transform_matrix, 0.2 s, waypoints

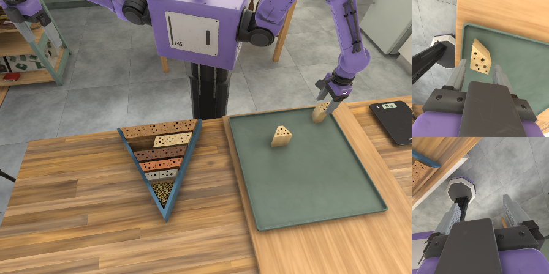R 388 -413 352, 0 0 -100, 0 -100 0, 94. L 155 546 115, 0 0 -100, 88 47 0, 59. Base. Camera 875 287 787, -53 -17 -83, -30 95 0
right matrix: 1.000 0.002 0.002 0.388 0.002 -1.000 0.001 -0.413 0.002 -0.001 -1.000 0.352; gripper: 0.094
left matrix: -0.466 0.885 -0.001 0.155 0.885 0.466 0.000 0.546 0.000 0.000 -1.000 0.115; gripper: 0.059
base: 0.000 0.000 0.000

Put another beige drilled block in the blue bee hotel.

right matrix: 1.000 0.002 0.002 0.388 0.002 -1.000 0.000 -0.413 0.002 0.000 -1.000 0.352
left matrix: -0.465 0.885 -0.003 0.155 0.885 0.465 0.001 0.546 0.002 -0.002 -1.000 0.103
base: 0.000 0.000 -0.001
